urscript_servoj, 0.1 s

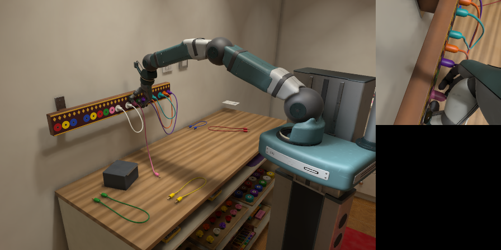R joints 76 59 49 52 113, 272 -736 1104, 66 -34 -67, -73 -11 -67, 15, tips 17 25 107, 17 68 108, 7 43 74. Torso joints 757. Base. Camera 848 432 1506, -57 -74 -37, -79 61 0
servoj([1.3232, 1.0256, 0.8545, 0.9044, 1.9659])
rq_move(214)
set_thumb([0.017, 0.025, 0.107])
set_index([0.017, 0.068, 0.108])
set_middle([0.007, 0.043, 0.074])
set_torso([0.757])
set_base([0.000, 0.000, 0.0000])

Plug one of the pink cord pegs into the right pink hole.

servoj([1.3357, 0.9518, 0.9634, 0.8683, 1.9625])
set_middle([0.007, 0.043, 0.075])
set_base([0.000, 0.000, 0.0001])
